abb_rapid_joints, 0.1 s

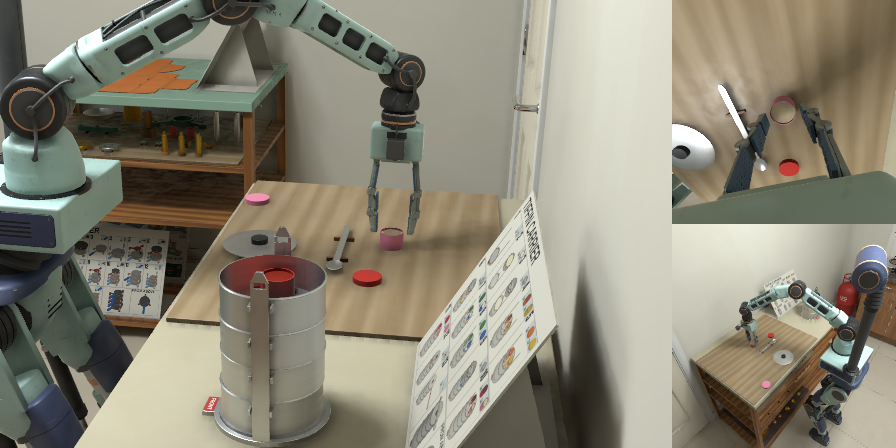R joints -14 55 17 68 -20 62 -57, 602 225 912, -1 -7 -100, 100 3 -1, 56. Torso joints 387. Base. Camera 748 -1457 1552, -14 92 -36, 99 16 2
MoveAbsJ [-13.6,54.7,17.3,68.5,-20.1,61.8,-57.3], vmax, fine, tool0;
g_MoveTo 56.0;
Set_torso [386.9];
Set_base [0.0,0.0,0.0];

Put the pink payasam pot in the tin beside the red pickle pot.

MoveAbsJ [-13.7,55.5,17.1,68.8,-20.3,60.6,-57.1], vmax, fine, tool0;
Set_base [-0.1,0.0,0.0];
